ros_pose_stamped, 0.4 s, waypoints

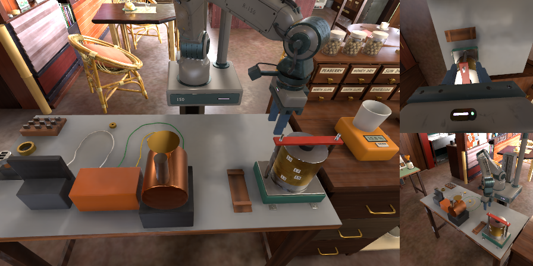R 573 191 281, 0 0 -100, -100 5 0, 45. Base. Camera 998 -55 659, -72 7 -69, 7 100 3
pose: {position: {x: 0.5729, y: 0.1908, z: 0.2814}, orientation: {x: 0.691, y: -0.723, z: 0.001, w: 0.001}}
gripper: {position: 0.0451}
base: {forward: 0.0000, left: 0.0000, turn_left: 0.000}

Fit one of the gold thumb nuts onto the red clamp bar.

pose: {position: {x: 0.5082, y: 0.0704, z: 0.2193}, orientation: {x: 0.673, y: -0.739, z: 0.000, w: 0.001}}
